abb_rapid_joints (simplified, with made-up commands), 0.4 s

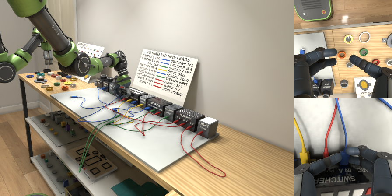R joints -22 34 60 -31 -98 -83, 632 -37 27, -3 15 -99, -21 97 15, 9, tips 0 -11 127, 12 14 129, -12 16 132. L joints 16 -3 138 -38 -109 -137, 371 371 176, 0 0 -100, 18 98 0, 24, tips 0 21 129, 12 -20 131, -12 -20 131. Torso joints 672. Base. Camera -102 -966 447, 68 66 -33, 71 -70 7
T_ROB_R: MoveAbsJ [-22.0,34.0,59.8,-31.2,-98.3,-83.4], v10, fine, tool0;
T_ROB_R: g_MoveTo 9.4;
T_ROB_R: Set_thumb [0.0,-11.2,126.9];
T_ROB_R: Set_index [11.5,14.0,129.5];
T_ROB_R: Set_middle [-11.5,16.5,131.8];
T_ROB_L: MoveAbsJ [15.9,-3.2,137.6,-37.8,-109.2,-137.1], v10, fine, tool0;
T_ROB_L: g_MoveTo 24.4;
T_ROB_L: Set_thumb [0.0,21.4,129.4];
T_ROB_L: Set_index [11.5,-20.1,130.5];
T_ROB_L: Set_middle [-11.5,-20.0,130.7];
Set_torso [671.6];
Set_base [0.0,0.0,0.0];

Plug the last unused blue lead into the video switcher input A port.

T_ROB_R: MoveAbsJ [-20.8,37.2,54.6,-29.1,-96.8,-82.6], v60, fine, tool0;
T_ROB_R: g_MoveTo 0.0;
T_ROB_R: Set_thumb [0.0,1.6,117.9];
T_ROB_R: Set_index [11.5,2.5,123.9];
T_ROB_R: Set_middle [-11.5,2.0,123.1];
T_ROB_L: MoveAbsJ [15.8,-2.9,137.1,-37.9,-109.3,-137.0], v10, fine, tool0;
T_ROB_L: g_MoveTo 24.5;
T_ROB_L: Set_thumb [0.0,21.6,129.4];
T_ROB_L: Set_index [11.5,-19.8,130.3];
T_ROB_L: Set_middle [-11.5,-20.2,130.1];
Set_base [-0.1,0.0,0.0];
